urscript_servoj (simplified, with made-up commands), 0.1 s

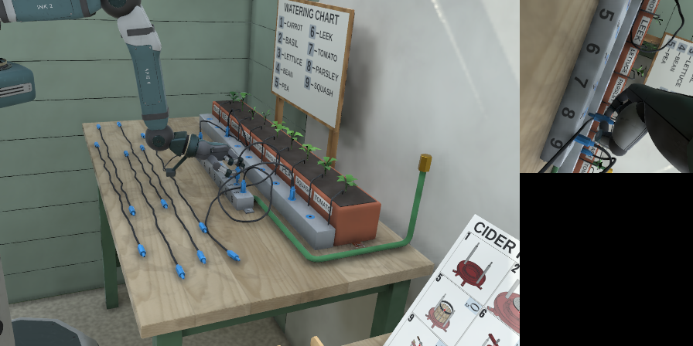R joints 54 72 101 -66 -72, 415 -529 893, -4 -92 -40, 100 -7 7, 2, tips 18 34 106, 19 57 108, 6 45 62. Torso joints 771. Base. Camera -662 -1162 1427, 81 43 -39, 49 -87 6
servoj([0.9363, 1.2480, 1.7545, -1.1479, -1.2585])
rq_move(248)
set_thumb([0.018, 0.034, 0.106])
set_index([0.019, 0.057, 0.108])
set_middle([0.006, 0.045, 0.062])
set_torso([0.771])
set_base([0.000, 0.000, 0.0000])

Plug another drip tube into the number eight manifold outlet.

servoj([0.9340, 1.2591, 1.7478, -1.1528, -1.2578])
rq_move(255)
set_thumb([0.019, 0.040, 0.104])
set_index([0.020, 0.052, 0.105])
set_middle([0.006, 0.045, 0.063])
set_base([0.000, 0.000, -0.0005])
